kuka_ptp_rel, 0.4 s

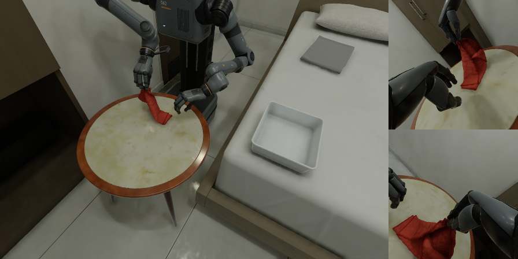R joints 102 41 -94 114 -136 65 -83, 502 71 722, 25 6 -97, 93 26 26, 0, tips 16 37 124, 24 51 125, 6 50 125, -13 48 121. L joints -23 32 5 133 66 -51 -34, 454 237 628, 33 -29 -90, -69 58 -44, 33, tips 16 -22 123, 26 -71 125, 6 -72 125, -15 -72 121. Torso joints 402. Camera 1031 609 1285, -57 -29 -77, -49 87 3

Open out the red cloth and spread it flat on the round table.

R: PTP_REL {A1 0.02, A2 -0.01, A3 0.02, A4 -0.10, A5 0.06, A6 -0.05, A7 -0.08}
L: GRIP(33.8)
